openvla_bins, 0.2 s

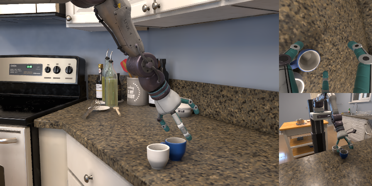R 129 94 828, 54 73 41, 77 -23 -59, 105, tips 0 -59 123, 51 30 123, -51 29 123. Camera 306, 0 -99 -14

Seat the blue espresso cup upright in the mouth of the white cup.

111 125 117 128 128 128 224 128 128 128 128 128 128 128 128 128
